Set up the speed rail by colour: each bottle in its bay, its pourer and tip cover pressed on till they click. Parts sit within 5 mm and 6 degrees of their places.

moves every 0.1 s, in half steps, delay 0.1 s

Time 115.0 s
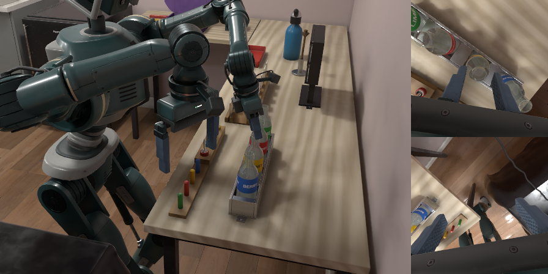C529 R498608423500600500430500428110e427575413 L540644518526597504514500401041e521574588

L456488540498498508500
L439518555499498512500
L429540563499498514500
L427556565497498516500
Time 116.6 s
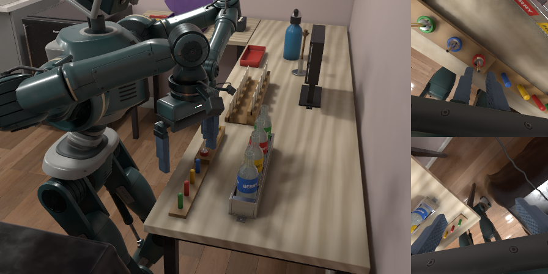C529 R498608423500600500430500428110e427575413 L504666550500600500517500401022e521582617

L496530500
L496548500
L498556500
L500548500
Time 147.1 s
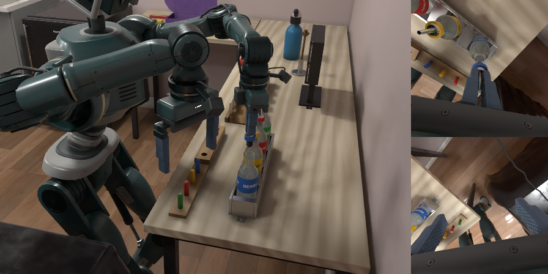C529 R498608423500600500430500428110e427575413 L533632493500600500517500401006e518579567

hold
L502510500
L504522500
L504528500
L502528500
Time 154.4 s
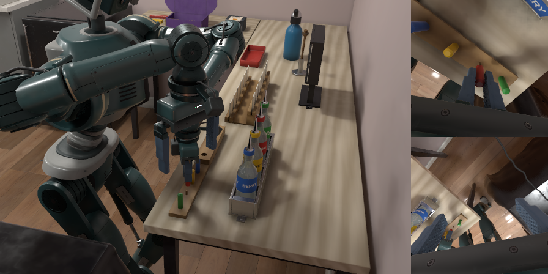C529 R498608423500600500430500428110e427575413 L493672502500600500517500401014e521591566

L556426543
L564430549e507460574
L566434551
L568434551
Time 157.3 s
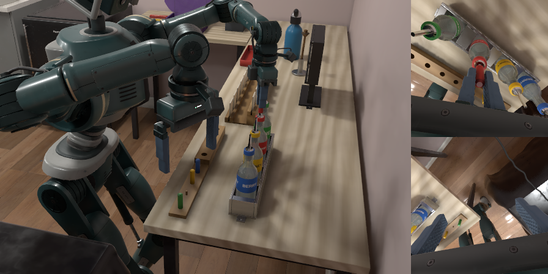C529 R498608423500600500430500428110e427575413 L545637542500600500517500401014e522580613

L500534500
L500542500
L500544500
L500542500
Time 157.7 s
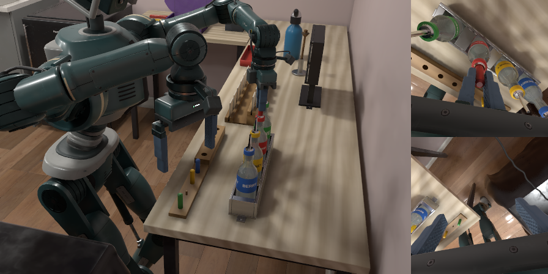C529 R497608424500600500430500428110e427575413 L545638542501600499517499401014e522581614

L500530500
L500516500e500498498
L500502500
L500490500
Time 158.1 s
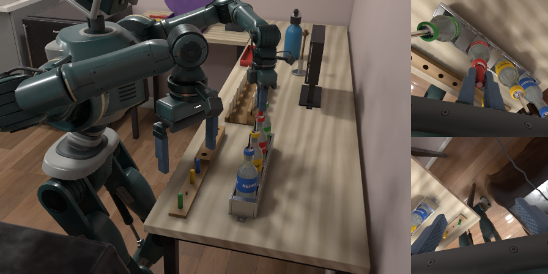C529 R497609423500600500430500428110e427575413 L545638542500600500517500401014e522581613

L500486500
hold
hold
hold
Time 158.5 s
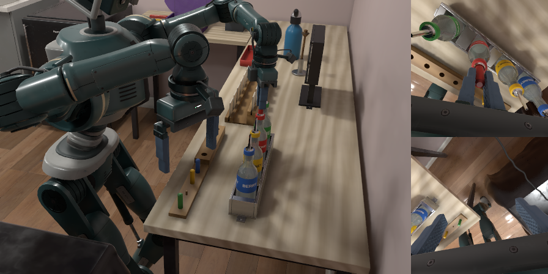C529 R498608423500600500430500428110e427575413 L545636542500600500517500401014e522580613

L502506498
L502510498500500500512
L502508498
hold
hold
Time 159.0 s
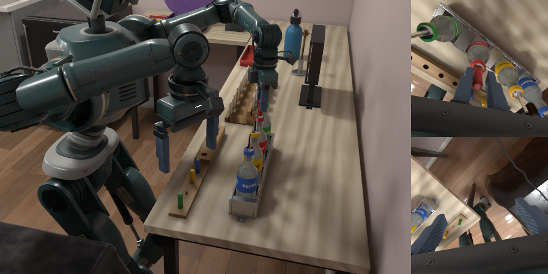C529 R498608423500600500430500428110e427575413 L546638541500600500517500401025e522580613

L500500500
L500488500
L500470500
L500446500
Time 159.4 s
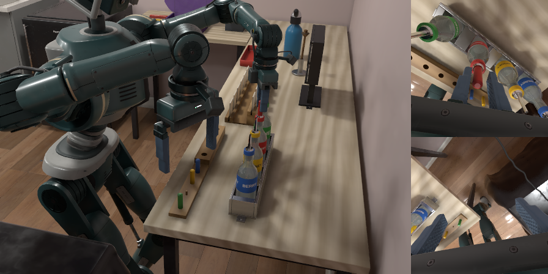C529 R498608423500600500430500428110e427575413 L546637541500600500517500401026e522580613

L496434500500500500503
L484448493
L471478485
L453514474
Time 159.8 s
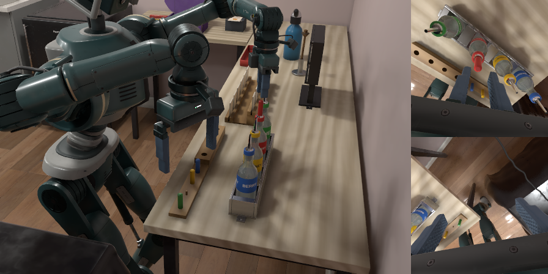C529 R498608423500600500430500428110e427575413 L545625541500600500517500401029e520575612

L437544467e503500484
L432564465
L430572463
L430576463500500500500
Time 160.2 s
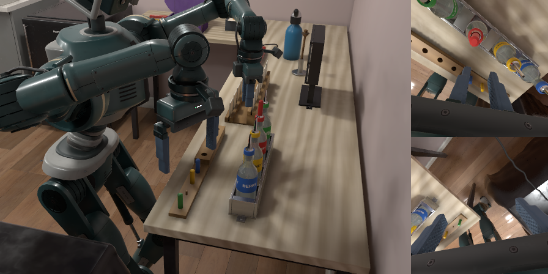C529 R498608423500600500430500428110e427575413 L532633534500600500517500401029e521575609

L430576465
L430574465
L430574463e508516446
L430574463
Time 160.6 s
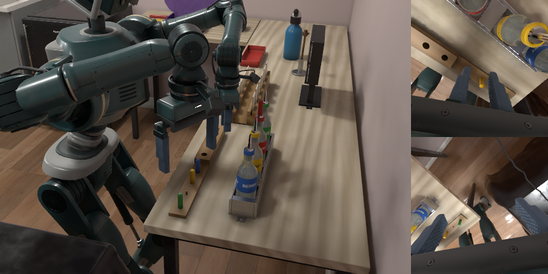C529 R498608423500600500430500428110e427575413 L517649527500600500517500401029e524580600

L432574465
L435570467
L441564469
L455548476
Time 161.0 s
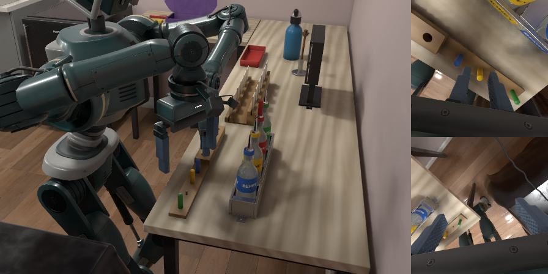C529 R498608423500600500430500428110e427575413 L502665519500600500517500401029e525585587

L473528485
L488512493
hold
hold
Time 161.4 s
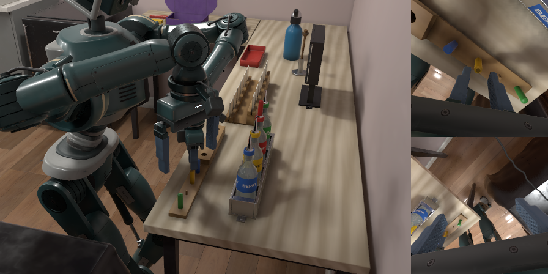C529 R498608423500600500430500428110e427575413 L496672515500600500517500401029e525589579

L500500500
L500502500
L498512502
L496522502
L496536502
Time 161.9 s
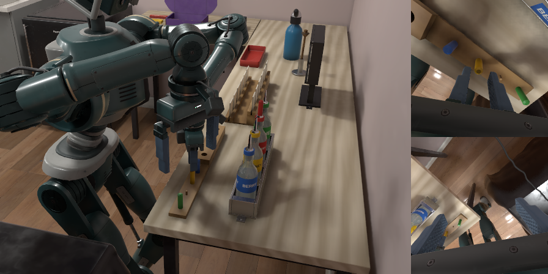C529 R498608423500600500430500428110e427575413 L495674516500600500517500401029e525590579

L498544500
L500540500
L502526500
L500512500
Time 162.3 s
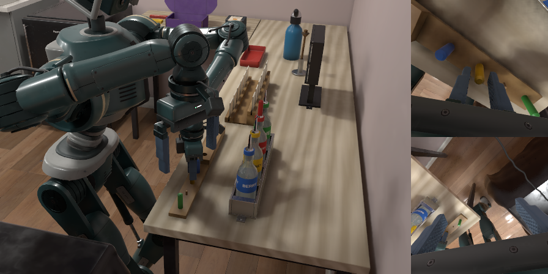C529 R498608423500600500430500428110e427575413 L495682516500600500517500401029e525594577

L500504500
hold
L500500500500500500471
hold
hold
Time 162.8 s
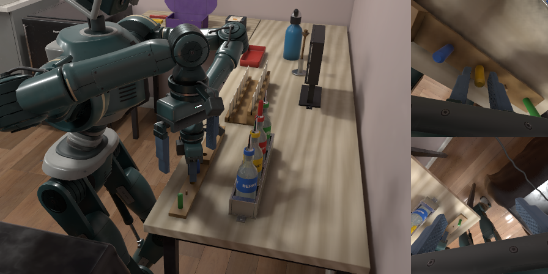C529 R498608423500600500430500428110e427575413 L495683516500600500517500401024e525595577

hold
L500498500
L500488500
L502472500
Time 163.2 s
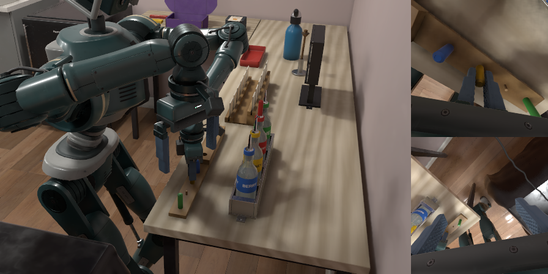C529 R498608423500600500430500428110e427575413 L495683516500600500517500401014e525595577

L504450500
L510430500e495454518
L526416501
L542414502
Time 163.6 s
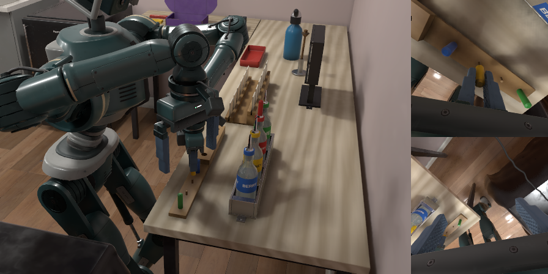C529 R498608423500600500430500428110e427575413 L496673516500600500517500401014e525589580

L554418502
L562420503
L564420503
L562422503
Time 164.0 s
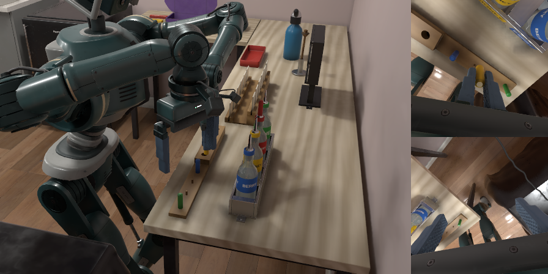C529 R498608423500600500430500428110e427575413 L507655516500600500517500401014e524581588

L562424503
L564422503
L564424503
L566426503e490474502
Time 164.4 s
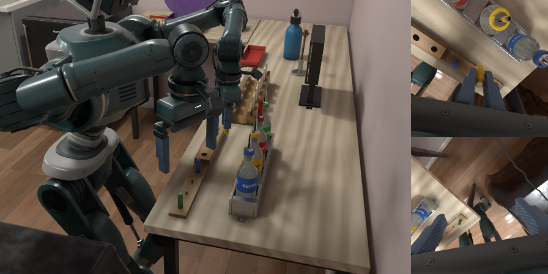C529 R498608423500600500430500428110e427575413 L521638517500600500517500401014e523577592

L566436503
L562450503
L548470502
L534486502
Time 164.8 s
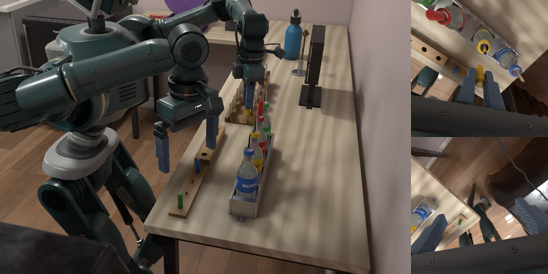C529 R498608423500600500430500428110e427575413 L534624517500600500517500401014e521573592

L518496501
hold
hold
hold
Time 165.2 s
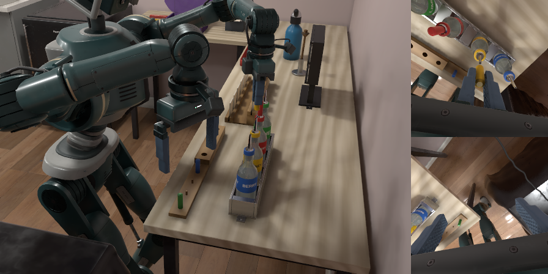C529 R498608423500600500430500428110e427575413 L539622518500600500517500401014e521573591

L500512500
L500522498
L502528498
L500528498
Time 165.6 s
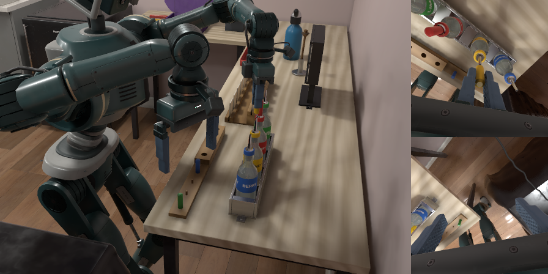C529 R498608423500600500430500428110e427575413 L539625517500600500517500401014e521574591

L500528500
L500530500
L500540500
L500548500
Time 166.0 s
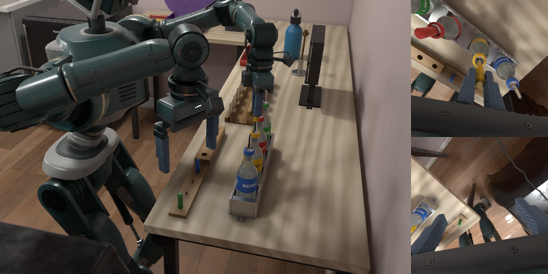C529 R498608423500600500430500428110e427575413 L539631517500600500517500401014e523577591

L502546500
L500540500
L500534500
L500542500e504514498
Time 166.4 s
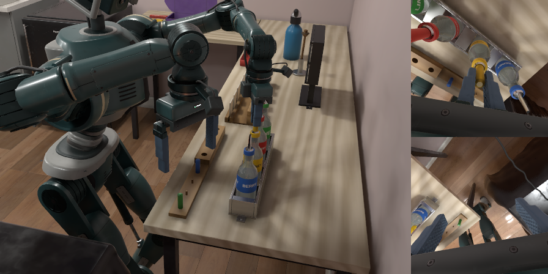C529 R497608424500600500430500428110e427575413 L539638517501600500517500401014e524580591

L500544500e502510500
L500542500e504514498
L500530500e504514498
L500516500e502508498
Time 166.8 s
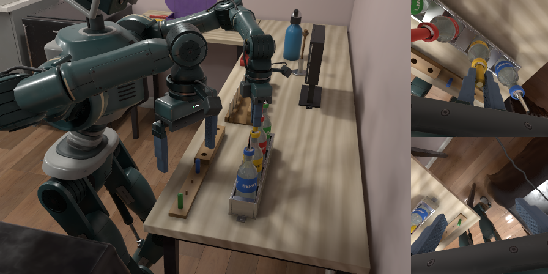C529 R497608424500600500430500428110e427575413 L539638517501600499517499401014e524580591

L500502500e498496498
L500490500e498492498
L500488500
L498490500
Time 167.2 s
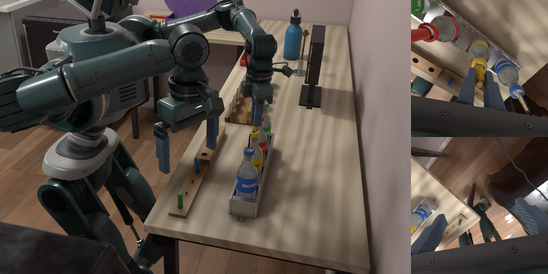C529 R498608423500600500430500428110e427575413 L539637517500600500517500401014e524579591

hold
hold
hold
hold
L500498500
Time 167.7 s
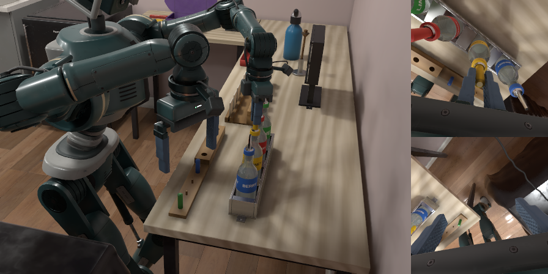C529 R498608423500600500430500428110e427575413 L539637517500600500517500401014e523579591

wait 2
L502502498
L502508496500500500512
L502508498
hold
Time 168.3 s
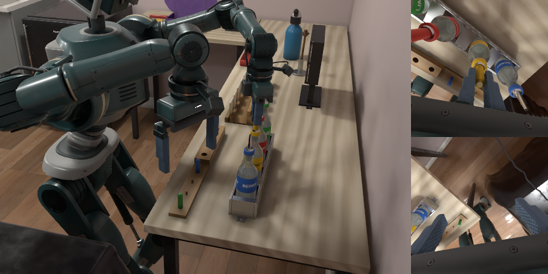C529 R498608423500600500430500428110e427575413 L539637517500600500517500401017e524579591

hold
hold
L500490500
L500474500
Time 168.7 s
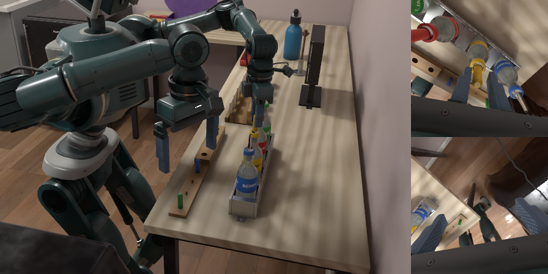C529 R498608423500600500430500428110e427575413 L540637517500600500517500401026e524579591

L498452500
L498434500500500500503
L486444503
L467472511
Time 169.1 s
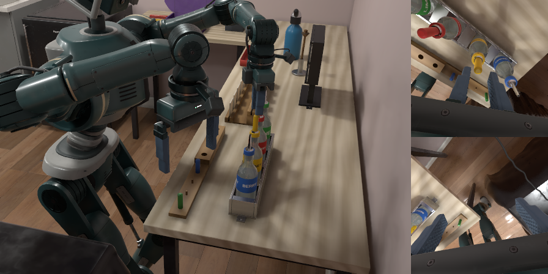C529 R498608423500600500430500428110e427575413 L539626517500600500517500401029e522576591

L449514518
L437550521
L433576521e505514528
L435586521
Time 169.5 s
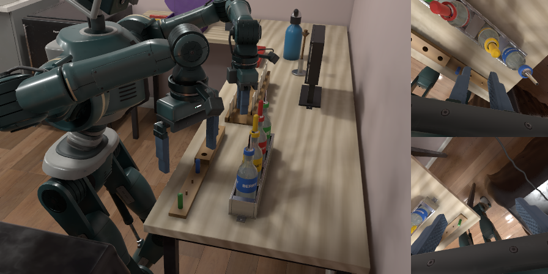C529 R498608423500600500430500428110e427575413 L528632521500600500517500401029e522575595

L437588519
L439588519
L439588519
L439588519
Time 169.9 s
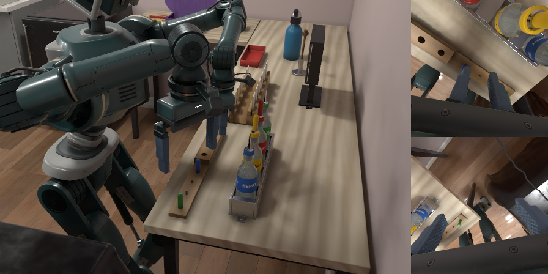C529 R498608423500600500430500428110e427575413 L514651525500600500517500401029e524580598

L441586519e509528488
L445580517
L457562514
L472540509
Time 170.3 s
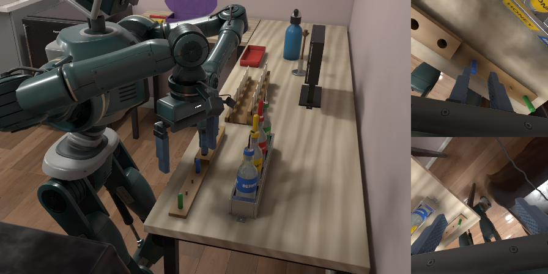C529 R498608423500600500430500428110e427575413 L502668529500600500517500401029e526586596

L486518503
L496506502
hold
L502500500
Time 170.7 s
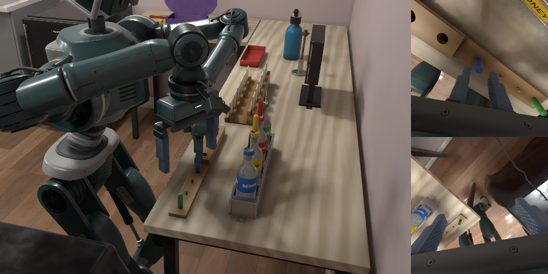C529 R498608423500600500430500428110e427575413 L499672530500600500517500401029e526589595

hold
L498508500
L496520502
L496534502
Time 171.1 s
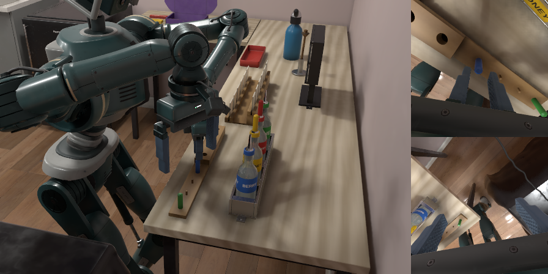C529 R498608423500600500430500428110e427575413 L499673530500600500517500401029e526589595

L500544500
L500540498
L500528500
L500514500
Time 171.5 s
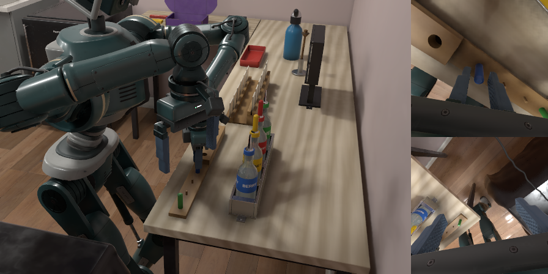C529 R498608423500600500430500428110e427575413 L499681530500600500517500401029e527594593

hold
hold
L500500500500500500471
hold
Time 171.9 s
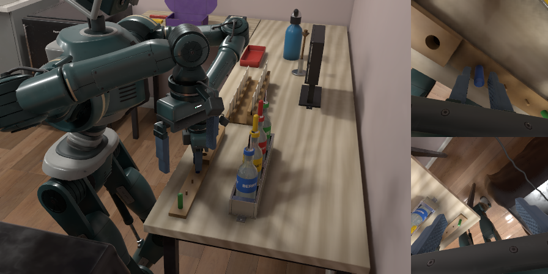C529 R498608423500600500430500428110e427575413 L499683530500600500517500401027e527596592

hold
hold
hold
L500490500
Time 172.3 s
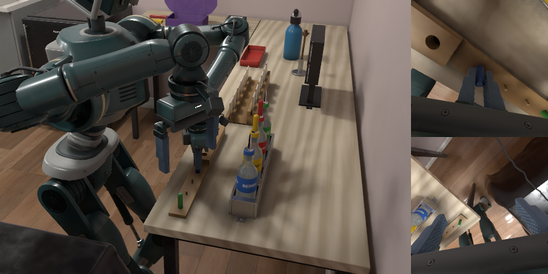C529 R498608423500600500430500428110e427575413 L499683530500600500517500401014e527596592

L500476500
L504450496
L508428492e492452510
L519416479
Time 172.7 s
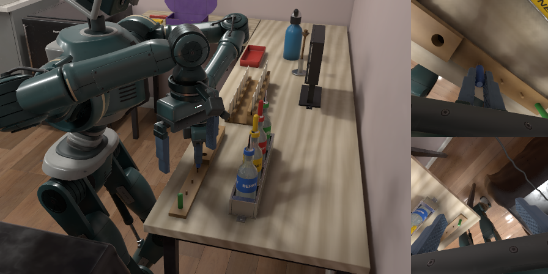C529 R498608423500600500430500428110e427575413 L499675530500600500517500401014e527593594

L532414463
L542418454
L546422448
L549424446
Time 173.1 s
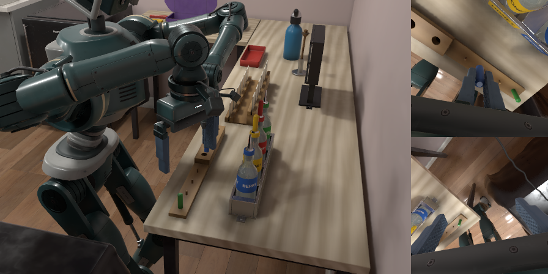C529 R498608423500600500430500428110e427575413 L507657522499600500517500401014e525583593

L549424446
L550424448
L550424448
L548426448
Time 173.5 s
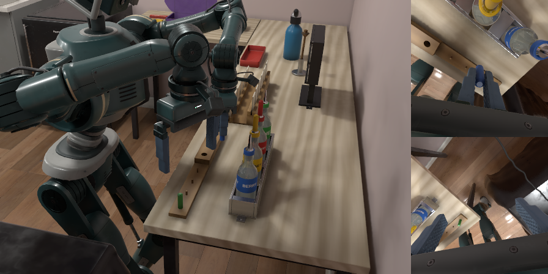C529 R498608423500600500430500428110e427575413 L517640510499600500517500401014e523579586

L549426446
L549434446
L548446448
L540464458
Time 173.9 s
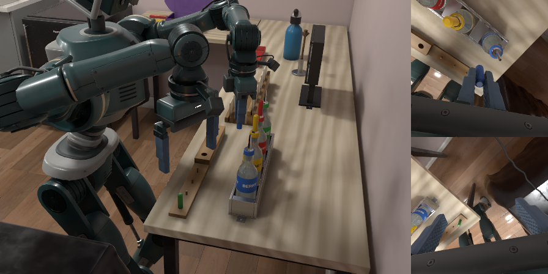C529 R498608423500600500430500428110e427575413 L528625499499600500517501401014e519575575

L527482471
L517494485
hold
hold
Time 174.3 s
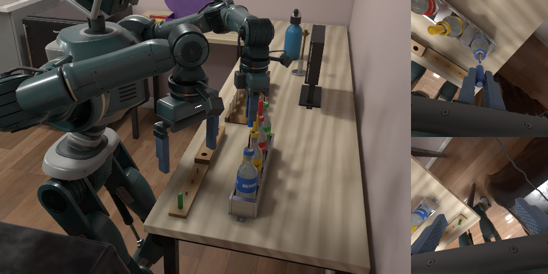C529 R498608423500600500430500428110e427575413 L533622493500600500517500401014e516575566

hold
L500510500
L502520500
L502526500
